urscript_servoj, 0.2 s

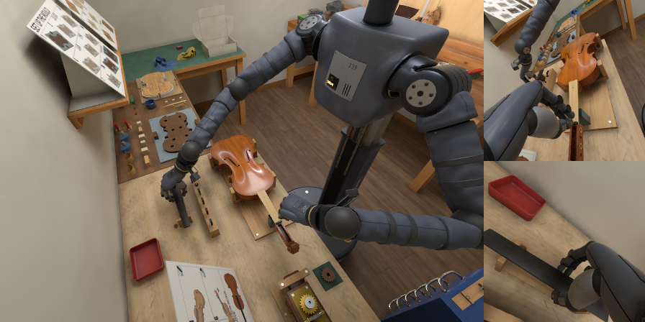R joints 61 14 -79 45 37 -44 51, 723 -133 860, 2 1 -100, 100 -4 2, 32, tips 15 21 125, 24 67 126, 6 68 126, -10 40 66, -22 39 60. L joints 9 51 -19 114 88 -65 -46, 411 195 966, -1 -21 -98, -31 93 -20, 0, tips 15 -41 124, 24 -50 125, 7 -50 125, -10 -41 61, -21 -40 55. Torso joints 808. Base. Camera 679 466 1610, -27 -63 -73, -89 44 -6
servoj([1.0606, 0.2413, -1.3771, 0.7862, 0.6519, -0.7620, 0.8854]) # right
rq_move(171) # right
set_thumb([0.015, 0.021, 0.125]) # right
set_index([0.024, 0.067, 0.126]) # right
set_middle([0.006, 0.068, 0.126]) # right
set_ring([-0.010, 0.040, 0.066]) # right
set_little([-0.022, 0.039, 0.060]) # right
servoj([0.1492, 0.8963, -0.3313, 1.9820, 1.5413, -1.1402, -0.8037]) # left
rq_move(255) # left
set_thumb([0.015, -0.041, 0.124]) # left
set_index([0.024, -0.050, 0.125]) # left
set_middle([0.007, -0.050, 0.125]) # left
set_ring([-0.010, -0.041, 0.061]) # left
set_little([-0.021, -0.040, 0.055]) # left
set_torso([0.808])
set_base([0.000, 0.000, 0.0000])

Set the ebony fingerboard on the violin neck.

servoj([1.0608, 0.2394, -1.3769, 0.7830, 0.6527, -0.7613, 0.8839]) # right
rq_move(214) # right
set_thumb([0.016, 0.032, 0.122]) # right
set_index([0.023, 0.064, 0.124]) # right
set_middle([0.006, 0.064, 0.124]) # right
set_ring([-0.010, 0.040, 0.063]) # right
set_little([-0.021, 0.039, 0.057]) # right
set_thumb([0.015, -0.045, 0.123]) # left
set_index([0.023, -0.048, 0.125]) # left
set_middle([0.006, -0.048, 0.124]) # left
